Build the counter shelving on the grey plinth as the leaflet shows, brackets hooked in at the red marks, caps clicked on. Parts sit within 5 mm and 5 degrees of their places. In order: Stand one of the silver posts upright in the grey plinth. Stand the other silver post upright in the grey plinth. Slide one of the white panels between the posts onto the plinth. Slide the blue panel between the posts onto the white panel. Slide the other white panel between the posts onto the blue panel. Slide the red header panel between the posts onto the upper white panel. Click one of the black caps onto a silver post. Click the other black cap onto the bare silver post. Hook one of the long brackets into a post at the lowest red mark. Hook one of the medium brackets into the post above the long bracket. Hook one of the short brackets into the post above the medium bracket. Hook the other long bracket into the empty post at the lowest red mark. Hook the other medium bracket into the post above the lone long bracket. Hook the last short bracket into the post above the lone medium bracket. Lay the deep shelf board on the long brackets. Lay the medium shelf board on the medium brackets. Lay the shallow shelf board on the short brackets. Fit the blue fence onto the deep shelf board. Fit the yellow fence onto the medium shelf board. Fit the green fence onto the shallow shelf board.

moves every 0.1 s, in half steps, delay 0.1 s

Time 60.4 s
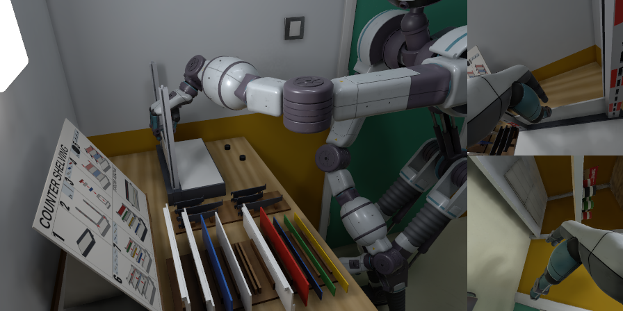C529 R607797525499573568400497502119t521486652i530630654m506630654e597685567 L436633521486599499584512552002t522459653i524425655m509448590e541579446

L517502486499500501500m500499502
L536500471m500499502
L557502453497502500500m500499501
L572502439497502500500e531496414
L580504433497502500500e537494409
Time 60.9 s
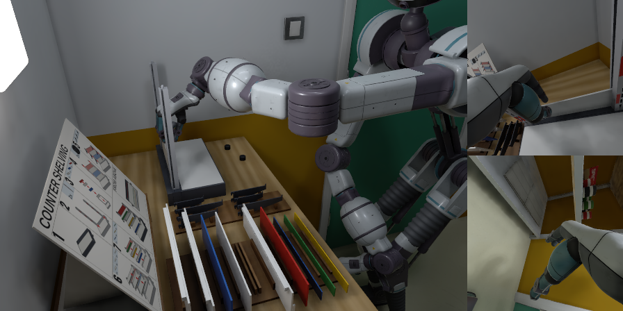C529 R607797525499573568400497502119t521486652i530630654m506630654e597685567 L445633513485599497585514551003t522459653i524425655m509446593e546578432

L582504432496504499500e542494409
L583506431494504497500e545496414
L582504429496502499500e549496416
L576506423496502499500e554498417
L569506416496502499500e558498419
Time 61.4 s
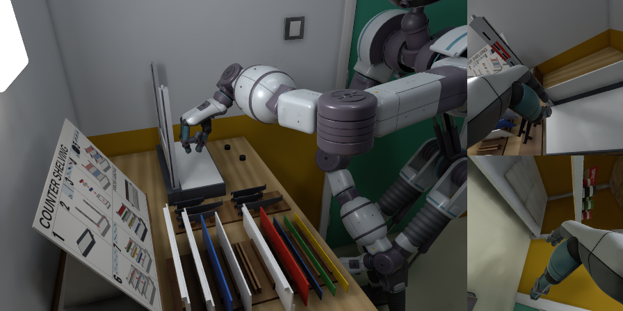C529 R607797525499573568400497502119t521486652i530630654m506630654e597684567 L468634494483598494586517549003t522459653i524425655m509446593e559577408

L558506410e563496419
L547506405497500497500e568496420
L533506399e570498426
L521506396e573498429
L512506394e575498433
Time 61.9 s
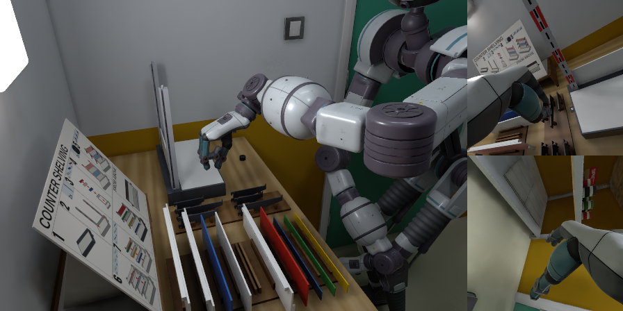C529 R607797525499573568400497502119t521486652i530630654m506630654e597684567 L481636468484598492586518547003t522459653i524425655m509446593e578577387

L506508391e572498445
L502504393e572496447
L502506393501500499500e571502453
L504512393e570504457
L502506393501498499500e564496463
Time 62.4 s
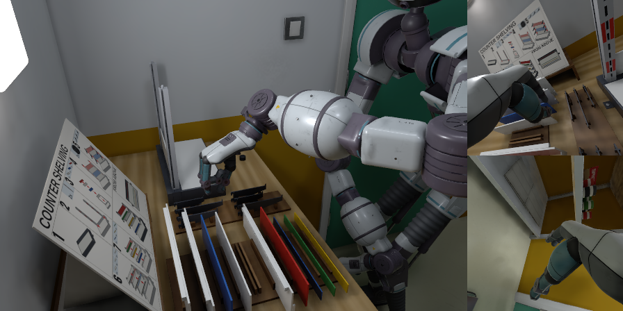C529 R607796525499573569400497502119t521486652i530630654m506630654e597684567 L483637439485599493586517548003t522459653i524425655m509446593e598576373

L503514394e563502467
L502510395503498500500e561502471
L503510400503498500500e558500474
L503514405e546502481
L501508426500498500500e534500486
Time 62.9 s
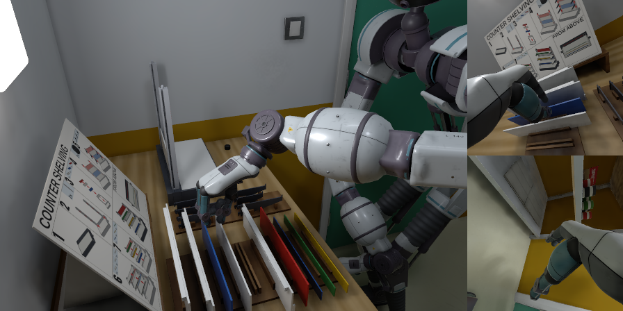C529 R607797525499573568400497502119t521486652i530630654m506630654e597685567 L484641410487599494586514549003t522459653i524425655m509446593e614577365

L502504451
L500504475
hold
hold
hold
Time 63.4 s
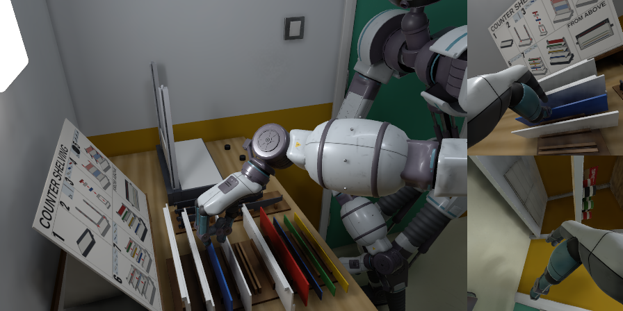C529 R607797525499573568400497502119t521486652i530630654m506630654e597684567 L484642401487599494586514550003t522459653i524425655m509446593e617577364

L501520499
L500542497
L500550497
L500542497
L500524500
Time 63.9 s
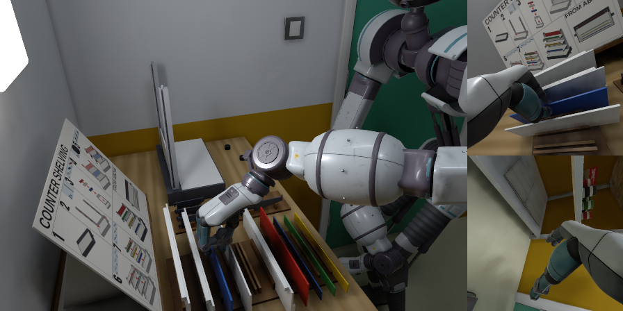C529 R607797525499573568400497502119t521486652i530630654m506630654e597684567 L484651400487599494586514550003t522459653i524425655m509446593e616580365

hold
hold
hold
L500502500t500499500i500502500
Lt500496500i501506500
L500502500t500496500
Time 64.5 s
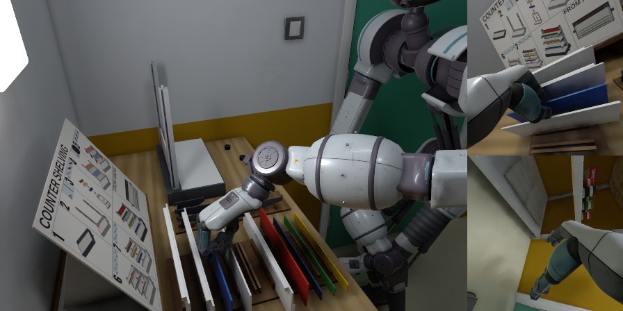C529 R607797525499573568400497502119t521486652i530630654m506630654e597684567 L484652400487599494586514550002t522458653i524426655m509446593e616581365

Lt500496500i501506500
Lt500496500i501506500
hold
Lt500493498i501510497
L500498500t503474489i505527487m500500497
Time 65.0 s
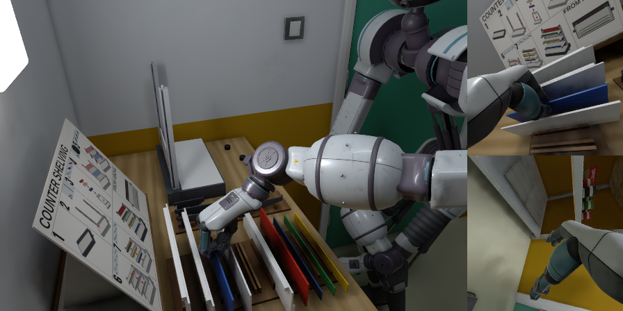C529 R607797525499573568400497502119t521486652i530630654m506630654e597684567 L484652400487599494586514550000t522454653i525433656m509446593e616581365

L500480500t506458478i509542475m500501496e501486499
L500454500t507454473i510546469m500500496
L501424501t508454474i511547470m500500496
L500408503501500499500m500500496
L498400510t508456475m500500496e501466499
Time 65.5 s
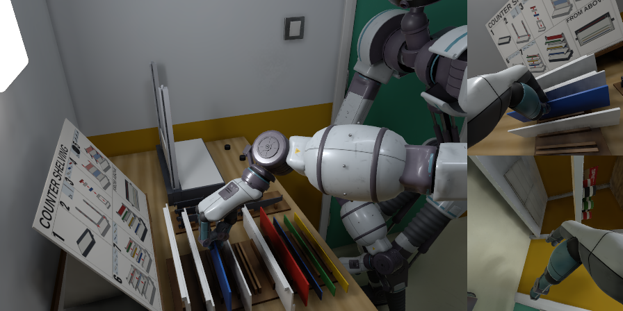C529 R607797525499573569400497502119t521486652i530630654m506630654e597684567 L484640401487599494586515550000t521451652i525435655m509446587e617576364

L493400524i511548469m500500496e487464504
L485408545e472466511
L478420563500502497500m500500496
L473428576
L473442582500502497500
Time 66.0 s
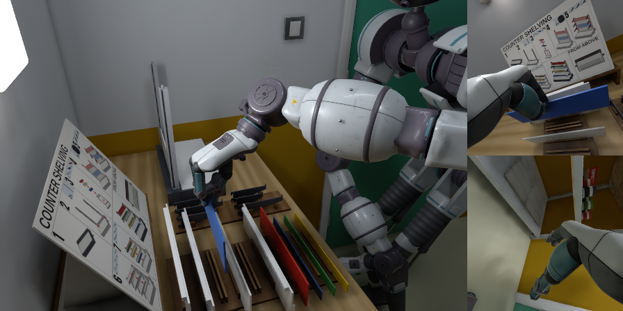C529 R607796525499573569400497502119t521486652i530630654m506630654e598684567 L481615412488599495586513549000t521451652i525434655m509446581e608568368

L473440584m500499498e437468533
L475440586500502497500
L475440586
L475440586
L477444586e441464546
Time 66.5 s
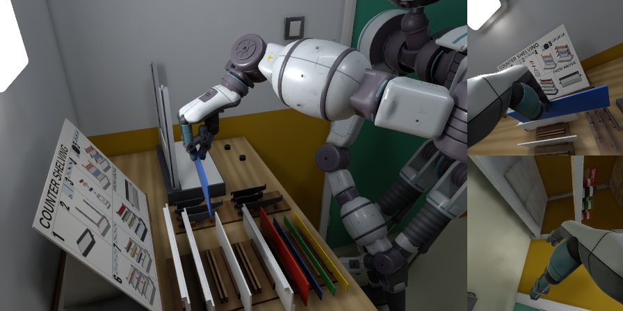C529 R607797525499573568400497502119t521486652i530630654m506630654e597684567 L473599435489599495587512548000t521451652i525434655m509445579e590560378

Re500500500 L479446587e443462550
L479442587e441462554
L479448587e440470558
L476438587e444464560
L477448589e447466563
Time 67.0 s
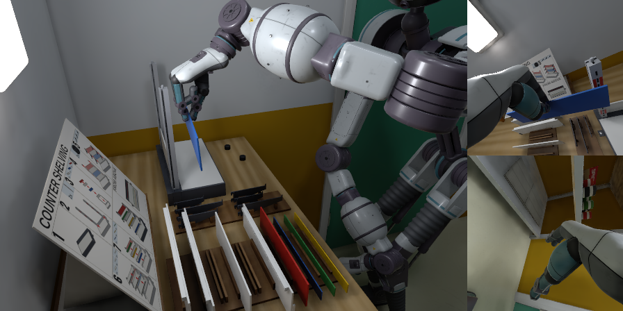C529 R607797525499573568400497502119t521486652i530630654m506630654e597684567 L467584459489599495587512548000t521451652i525434655m509445579e574550393

L479444587e451460567
L479442587e452460571
L479446587e454468573
L476440587e456462579
L469444586e459460584
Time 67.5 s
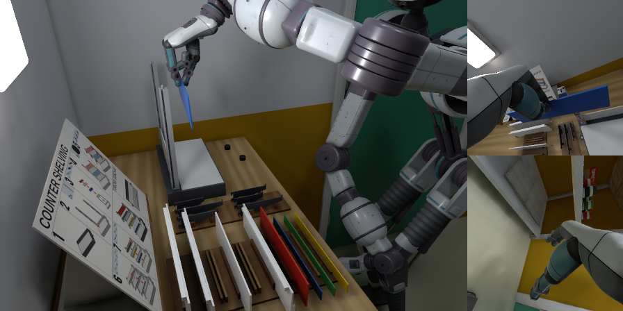C529 R607796525499573568400497502119t521486652i530630654m506630654e597685567 L461569483489599495587511548000t521451652i525435655m509445579e561540413

L465446584499500501500
L459448581
L452446580497498503500
L445450576496498501500e470468607
L441454574494500503500e474470611
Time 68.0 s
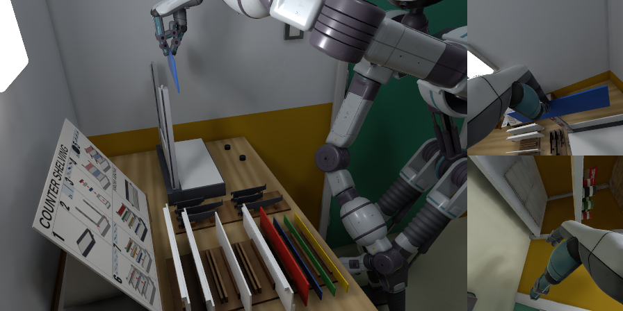C529 R607797525499573569400497502119t521486652i530630654m506630654e597685567 L449554505489599494586512549000t521451652i525435655m509445579e551531440

L444470571496500504500t510456475m500499500e477482606
L451494564497498503500e482498593
L467516541e488504556
L484532518
L494524500
